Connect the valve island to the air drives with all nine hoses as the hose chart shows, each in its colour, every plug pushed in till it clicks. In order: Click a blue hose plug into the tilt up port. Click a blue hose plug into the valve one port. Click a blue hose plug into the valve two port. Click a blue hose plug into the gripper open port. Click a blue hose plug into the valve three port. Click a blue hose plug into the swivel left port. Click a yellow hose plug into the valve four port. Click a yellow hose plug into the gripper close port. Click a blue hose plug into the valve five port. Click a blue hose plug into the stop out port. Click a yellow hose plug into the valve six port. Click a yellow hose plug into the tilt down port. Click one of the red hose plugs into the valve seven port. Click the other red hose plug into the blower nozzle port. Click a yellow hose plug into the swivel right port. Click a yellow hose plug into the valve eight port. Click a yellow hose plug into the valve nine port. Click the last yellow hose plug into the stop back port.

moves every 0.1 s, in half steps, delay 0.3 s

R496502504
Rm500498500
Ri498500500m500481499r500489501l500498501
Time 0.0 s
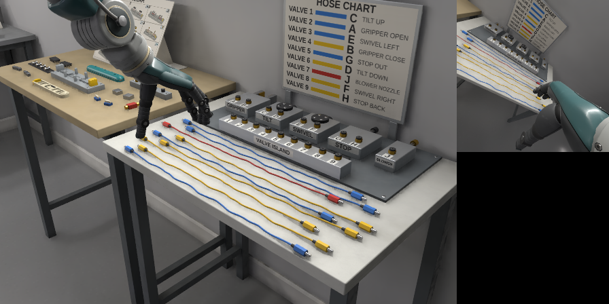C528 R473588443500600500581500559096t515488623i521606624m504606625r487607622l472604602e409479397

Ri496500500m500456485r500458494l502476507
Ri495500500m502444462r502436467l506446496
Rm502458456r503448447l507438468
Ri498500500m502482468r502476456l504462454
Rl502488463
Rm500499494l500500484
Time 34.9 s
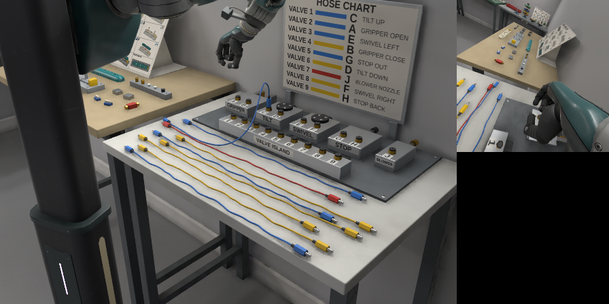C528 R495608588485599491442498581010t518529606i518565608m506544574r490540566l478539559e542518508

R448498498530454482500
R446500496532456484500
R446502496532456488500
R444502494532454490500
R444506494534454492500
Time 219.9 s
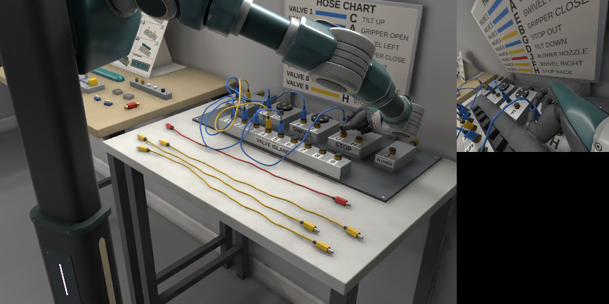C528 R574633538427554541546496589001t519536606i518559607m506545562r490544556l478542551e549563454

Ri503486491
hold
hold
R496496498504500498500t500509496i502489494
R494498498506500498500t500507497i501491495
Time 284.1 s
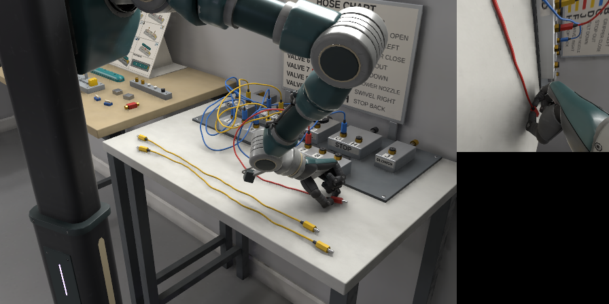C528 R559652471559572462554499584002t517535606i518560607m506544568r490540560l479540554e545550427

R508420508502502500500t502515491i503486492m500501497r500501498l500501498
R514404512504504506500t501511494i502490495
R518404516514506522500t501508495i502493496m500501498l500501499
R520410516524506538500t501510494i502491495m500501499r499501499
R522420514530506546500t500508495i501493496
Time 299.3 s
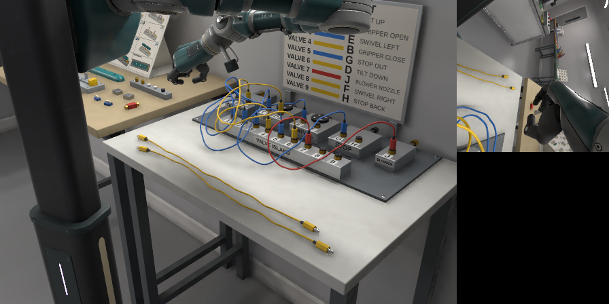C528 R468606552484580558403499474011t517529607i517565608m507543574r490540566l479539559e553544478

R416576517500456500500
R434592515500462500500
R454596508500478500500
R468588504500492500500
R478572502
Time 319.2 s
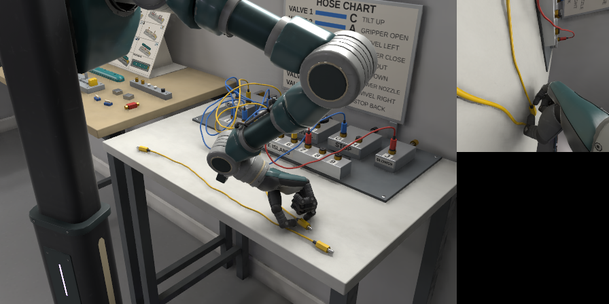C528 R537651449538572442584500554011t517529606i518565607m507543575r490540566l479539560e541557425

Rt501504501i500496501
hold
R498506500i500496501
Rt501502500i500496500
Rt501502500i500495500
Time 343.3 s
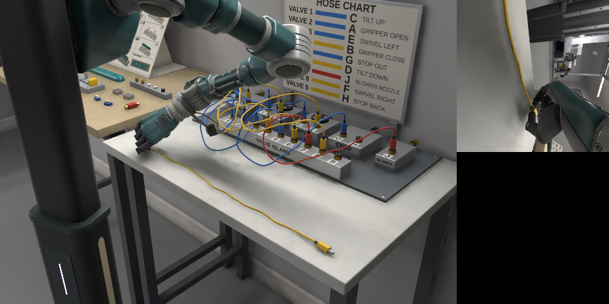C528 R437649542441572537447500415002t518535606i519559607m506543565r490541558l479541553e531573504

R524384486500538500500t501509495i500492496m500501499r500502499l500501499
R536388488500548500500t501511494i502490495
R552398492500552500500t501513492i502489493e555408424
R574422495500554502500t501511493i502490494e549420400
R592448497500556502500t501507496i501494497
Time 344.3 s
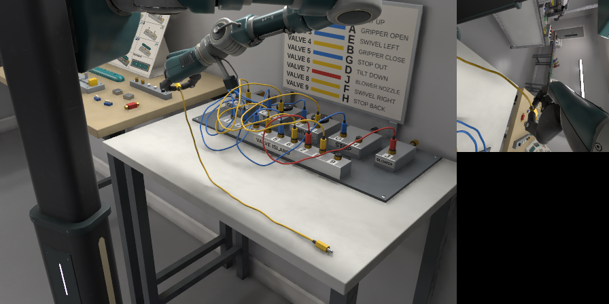C528 R468605539481572567404500473003t518534606i518558607m506545562r490543555l478542550e555537470

R574496485474552502500
R568494489468548504500
R566494489466546508500
R562494488466546512500
R560494486466546514500t500509496i501492497
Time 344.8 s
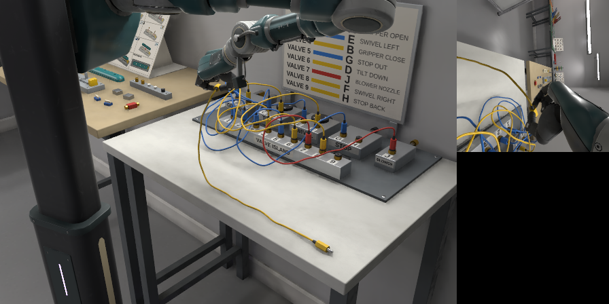C528 R493605534512581557402499522003t518534606i518558607m506545562r490543555l478542550e554534443

R556494482466544518500
R554494480468542520500
R552494478468540524500
R550496476470540528500
R550496476472540530500
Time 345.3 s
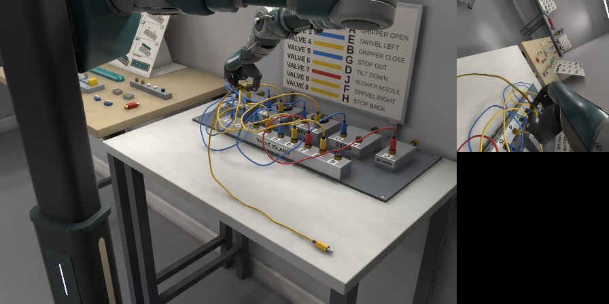C528 R510604529515596522420499560003t517534607i518558608m506545562r490543555l478542550e551531435

R552498474474540532500
R556500474476540534500
R562500476478538536500
R568500477480538538500
R572500477484538540500
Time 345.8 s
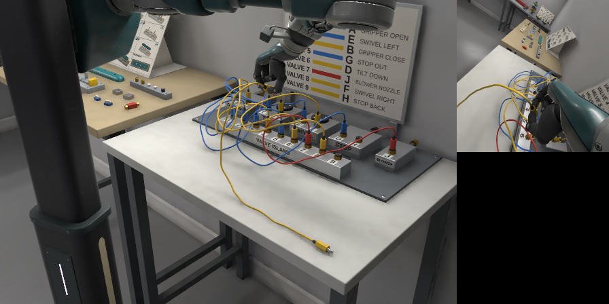C528 R524603521490599495448499585003t517534607i518558608m506545562r490543555l478542550e549530428

R578502475486538540500
R584506473490538542500
R588512471492538542500
R592520469496538542500
R594536467500538542500i502492495
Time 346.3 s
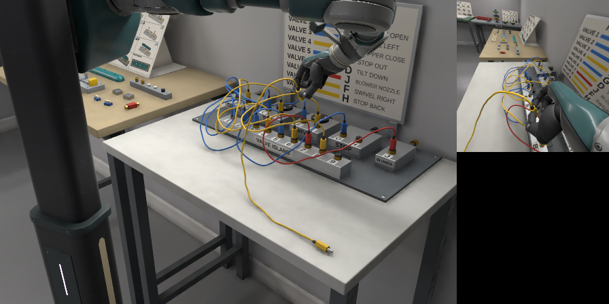C528 R543603515452587491481500598003t517534607i518558608m506545562r490543555l478542550e547530426

R592556467500536540500t502510495i502491495e529524572
R576568473500522524500t502512494i502490494
R558568484502508506500t502514493i502488493
R534564490500502500500t502515491i503486491
R520550494t502517490i503485490
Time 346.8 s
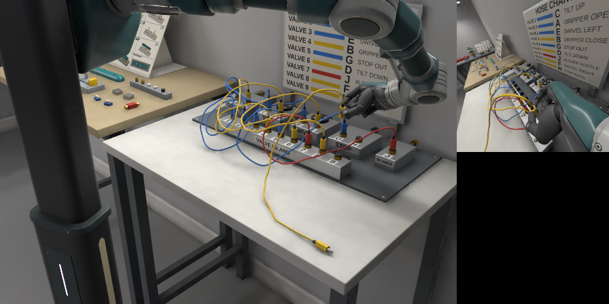C528 R567613507423563511515500599003t517534607i519558608m506545562r490543555l478542550e551533436

R506526496t503519489i504483489
R498508496t502515492i503487492
R496498498t501510495i501491495m500500499
Rt501509495i502492495
Rm500500501
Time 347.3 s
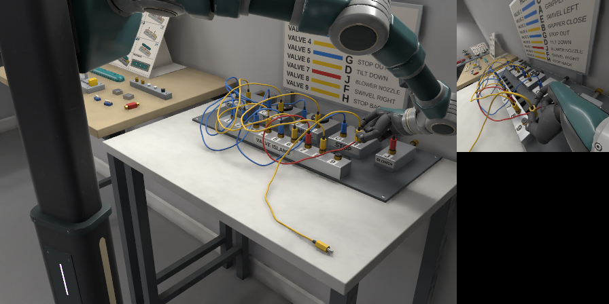C528 R575625505423562513516500599003t517534607i519558608m506545562r490543555l478542550e554544452

Rm500500501
R486500498500500498500
R470504498500500494500
R458508500500500492500
R452512500502502490500
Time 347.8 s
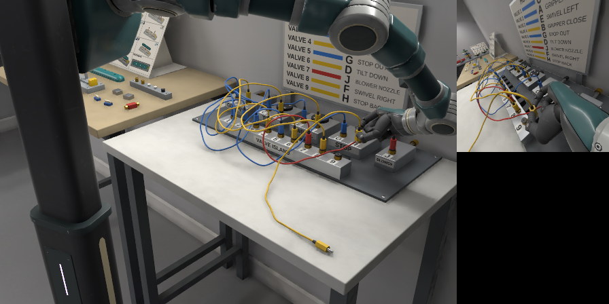C528 R575626505423562513516500599003t518534607i519558608m506545563r490543555l478542550e554544452

R456516500502502490500
R470516500
R484512500i501492496
R492506500
hold
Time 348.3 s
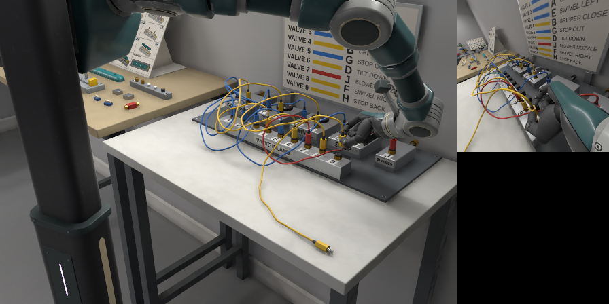C528 R565629505428568514517498599003t518534607i519558608m506545563r490543555l478542550e553539444

hold
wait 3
R498500498
R498502498
R496506500
R496508504
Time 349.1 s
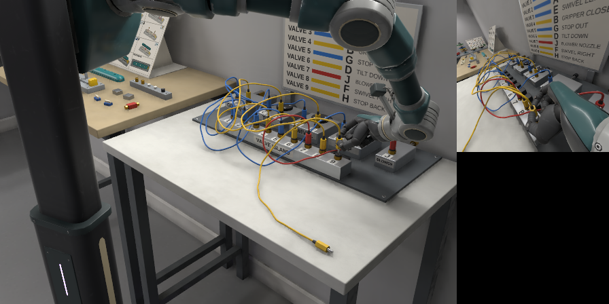C528 R564631505428568514517498598003t518534607i519558608m506545563r490543555l478542550e553540444

R496508504
R496506500
R496506498
R496508498t500510495i501491495
R496510500t501512494i502489494
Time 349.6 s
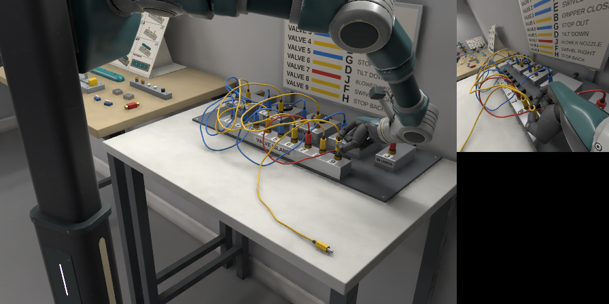C528 R564633506428568514517498598003t518534607i519558608m506545563r490543555l478542550e553541446

R496510500t501514493i502487492
R496496498t501516491i503486491
hold
hold
hold
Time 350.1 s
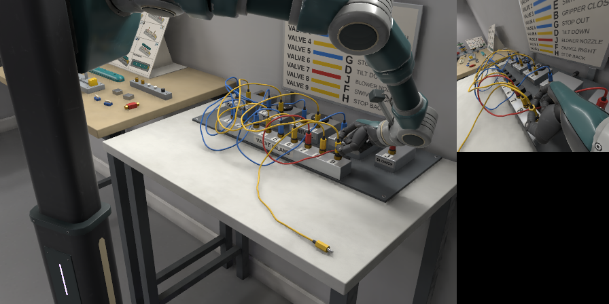C528 R564635506428568514517498598003t519534606i521557607m506545563r490543555l478542550e553542447

hold
R498498498
Rt502512493i502489494
Rt502509495i502492496
hold
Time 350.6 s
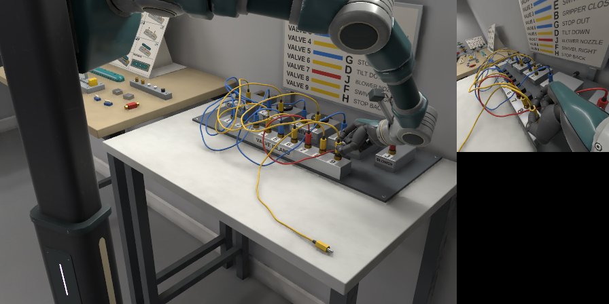C528 R564634506428568514517498598003t517534607i518558607m506545563r490543555l478542550e553542446

R496498498504500498500
R496500496506500498500
R496504496506500498500
R496510498
R496514496t501511495i501491495
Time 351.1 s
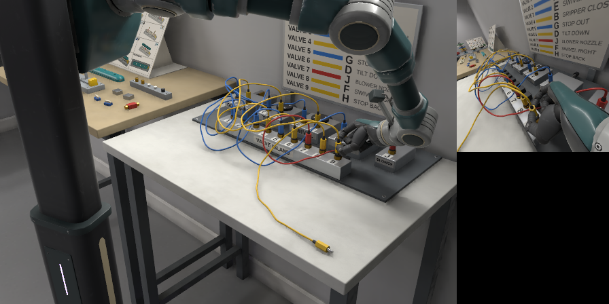C528 R564634506428568515517496598003t517534607i519558608m506545563r490543555l478542550e553542446

R496516494t500513494i501489494
R496516494t500514493i501487492
R496514492t501516491i502485491
R496512494t501517490i502483490
R492510496t501518490i499483490
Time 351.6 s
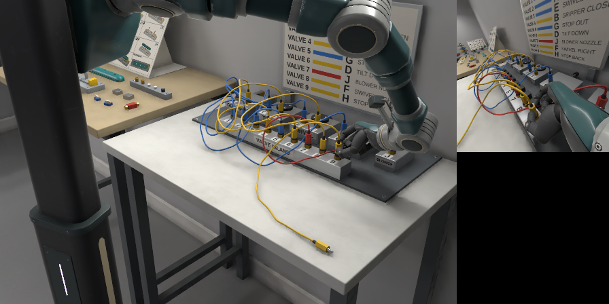C528 R564636505429568517517494598002t519535606i519558608m506545563r490543555l478542550e553544447

R494510496i502482489
hold
hold
hold
R492500496t500516491i502483489m500500501r500500501l500499501
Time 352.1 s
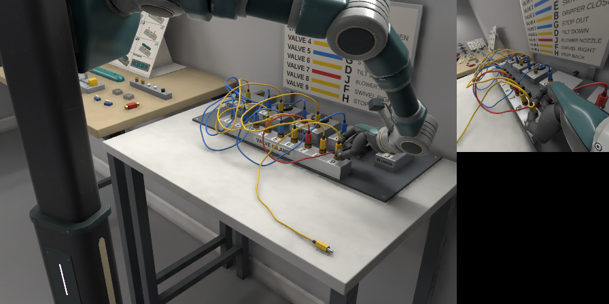C528 R565638505429568517517494598002t519536606i519559608m506545563r490543555l478542550e553545448

R492496496t499508495i501491494m500499504r500498503l501498502
Rt499498501i499501498m500498508r500499505l501499505
R494496496t498493501i498506499m500497509r500498506l501498507
R496492496496500500500t499492501i499507499m500499507l500498506
R498488498494500500500i499506500m500501504r500500502l500499504
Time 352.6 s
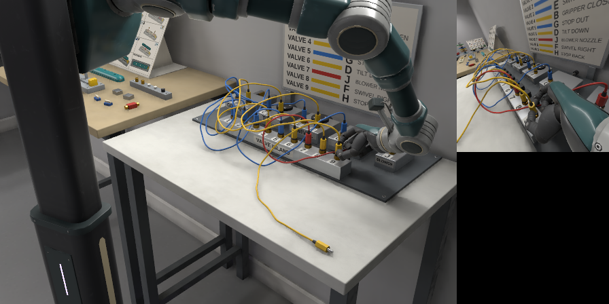C528 R564637505429568517517494598002t519536606i519559608m506544565r490542557l478541552e553544447

R498486500492498502500t500498500i499502501r500500502
R498486502492498502500i500499501r500500502
Rr500500502
Rr500500502
hold
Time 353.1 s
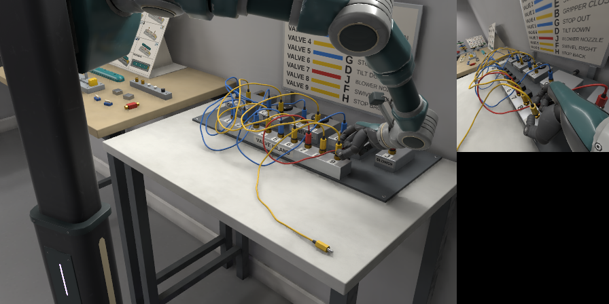C528 R564636505428568513517498599012t517528607i517567608m506543574r490541563l478539559e553543446

Rr500499501
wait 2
R496498498
R494498498t500503500i500497500
Rt500505500i500495500
Ri500495500
R496498500i501494500
Rt500502500i500500499
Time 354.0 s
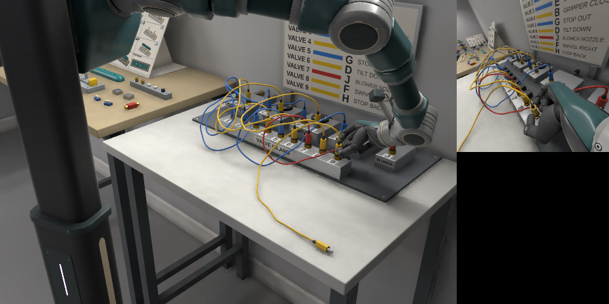C528 R564635505428568512516500599009t518530607i518564608m506544574r490540566l478539559e553542446

hold
Rt500502500
Rt500503500
hold
Rt500501500
Rt501504496i501494497m500500499r500500499l501500499
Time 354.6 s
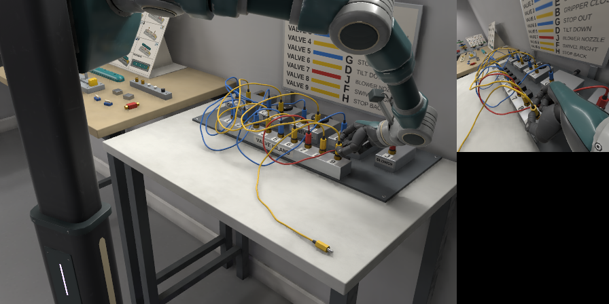C528 R564635505428568512516500599004t517535607i518562608m506544574r490540566l478539559e553542446

Rt502511492i503487493m500500497r500500497l501500497
Rt502516489i503483490
R496498498i503483490m500500497r500500497
Rm500500497r500500497l500500498
Rm500500497l501501498
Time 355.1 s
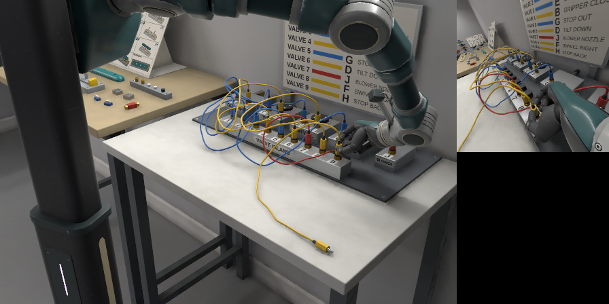C528 R564635505428568512516500599001t518537605i518561607m506544573r490540565l479539558e553542446

Rm500500497r500500497l501501498
Rm500500497r500500497l500501498
hold
Rm500500497r500501498l500500498
R498504498
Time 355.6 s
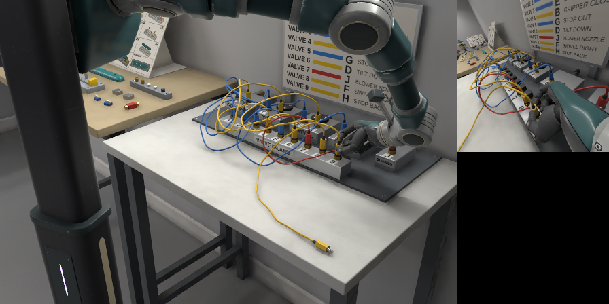C528 R564635505428568512516500599000t517537605i520561608m506544567r490540560l479540554e553542446

R498510498m500500497r500501498l500501498
R498516496
R498518494
R498518494t502516491i502483490m500501499r499502499
R498518494
R498518496
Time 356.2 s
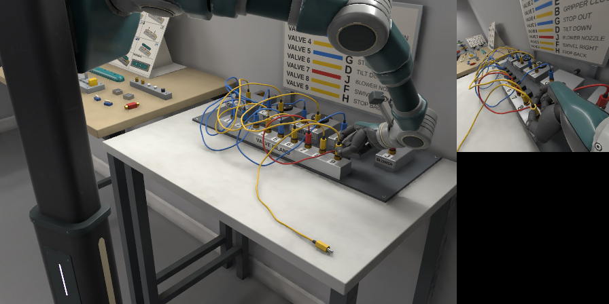C528 R564636505428568512516499599000t519537605i520561607m507544563r491541557l478541551e553543447

R494516496
R492514496
R490514494
R492514490
R494512488
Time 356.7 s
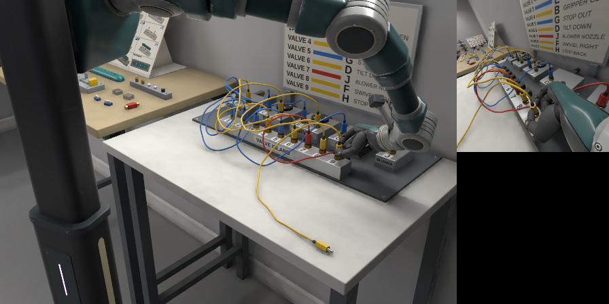C528 R564637505428568513516499599002t520537605i518561608m506545562r490543556l478542551e553544449

R496512490
R496512492
hold
hold
R494516490
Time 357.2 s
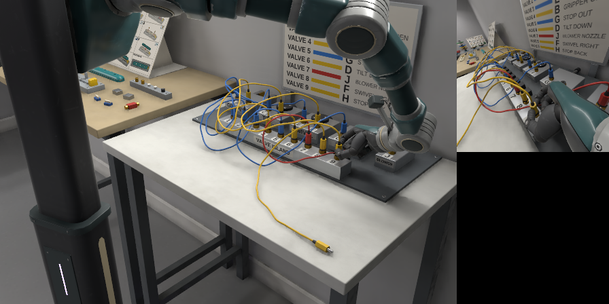C528 R564638505428568513516499599000t521537605i518560607m506545562r490543556l478542551e553545449

R494518490
R496518492
R498518492
hold
R496516492
hold
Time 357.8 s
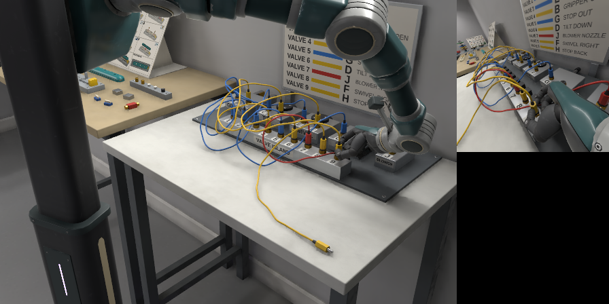C528 R564638505428568513516498599000t522538604i518561607m506545562r490543556l478542551e553545449

hold
R496506492t498513494i503485492m500500501r500500501l500500501
R496498492t497504499i501493496m500499505r500500503l501498502
R496498492t496494502i500502499m500501508r500498508l501498504
Rt496490503i499506500m500499510r500499506l501498507
Rt496489503i499506500m500499508r500499503
Rt498493502i499505501m500499504r500500502
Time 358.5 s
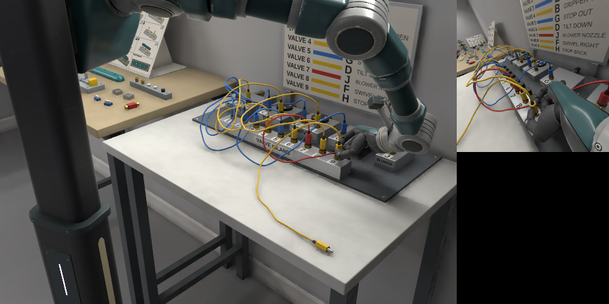C528 R564638505428568512516499599000t522538604i518561608m506545564r490542557l478541552e553545449

R496494498t499497500i499504501r500500502l500500502
R504474496t500498499
R512448488498502496500i500501500r500500502
R506424470496506484500
R492412454494512470500i500499500r500499501
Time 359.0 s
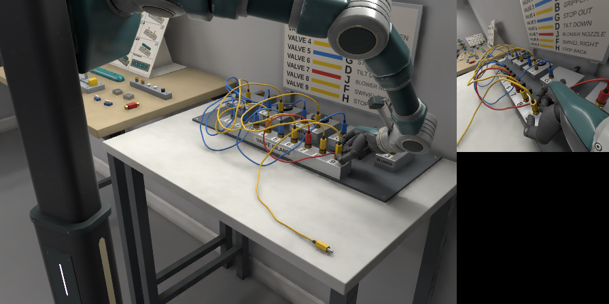C528 R564638504428568512516500599014t517527608i517568608m507543574r490541564l479539559e553544448

R476418438492516456500
R467434428490518450500t500503500i500497500
R465454424486520448500t500502499i500498499e409440381
R465474422484520448500t501508498i501493497m500500498r500500498l500500498e415430413
R467486426484518450500t501500500i500499500m500500501r500500501l501500500
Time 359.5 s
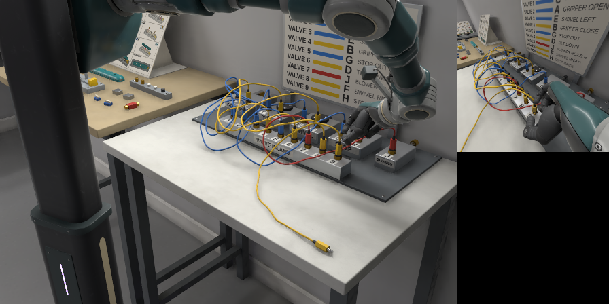C528 R565622497440579513523501597016t517525606i517569608m507544574r490541566l479539560e544529420

R469492428482518454500t501504499i501495499m500500499r500500499l500500499
R472496438482516458500t500497501i500501501m500500501r500500501l500500501
R474498446482516462500t500499501e506408550
R476500446482516462500e516430558
R475502436476518458500e524452558
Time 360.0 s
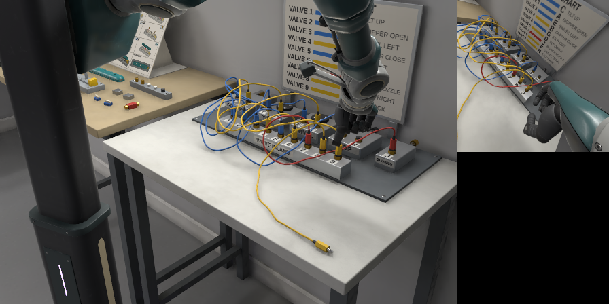C528 R558614473489599505542500591009t518530606i518564607m507543574r490540566l479539559e525507401

R473504426474520456500e534482552
R471514418470522456500
R469528420468522456500
R469554422466522458500
R469576432468520462500
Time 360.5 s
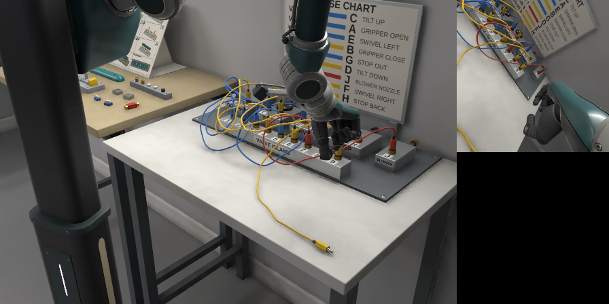C528 R552614455525595483556500583011t518529607i518565607m507544574r490540566l478539560e529490415

R474586448476516474500
R480584466486510486500
R484570476
R488552484498502498500
R494526494
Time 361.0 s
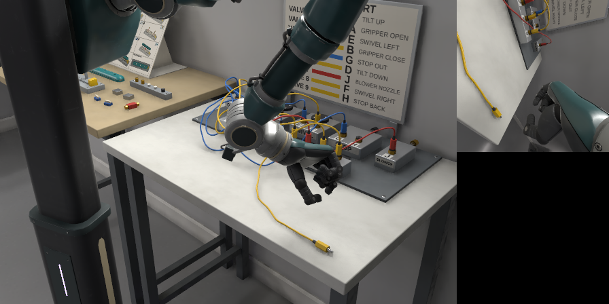C528 R546627435548574453570500571011t518529607i518565607m507544574r490540566l478539560e545521422

R498508500
hold
hold
hold
hold
R500500502
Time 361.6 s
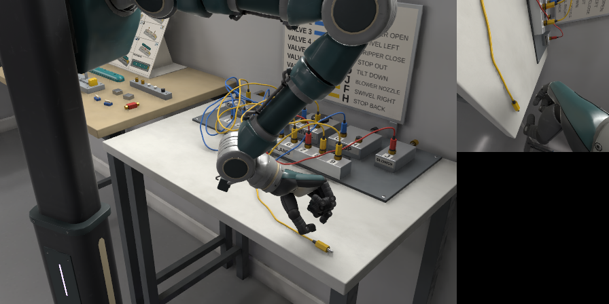C528 R543639431549572450572500570011t518529607i518565607m507544574r490540566l478539560e548536427

hold
R500500502
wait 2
R502516500500502500500
R504534500500504500500
R504544500500504500500
R504544500500504500500
